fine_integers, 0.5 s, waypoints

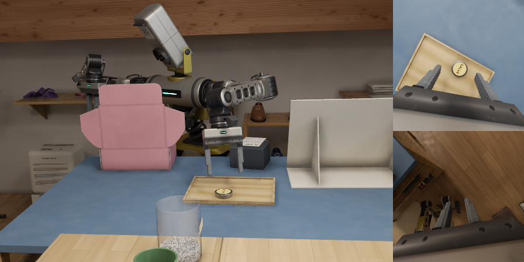R 275 -297 140, 16 -1 -99, -1 -100 1, 30. L 524 535 86, 24 23 -94, 68 -74 0, 80. Base. Camera 1634 1267 537, -78 -58 -24, -59 81 -4
27526,-29700,13954,31249,-95,2573,3014,52447,53533,8579,-27783,-10795,-4701,7981,0,0,0

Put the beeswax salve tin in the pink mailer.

27494,-29724,13951,31253,-96,2568,3013,53000,53578,7057,-27782,-10646,-4841,7181,-16,3,-2
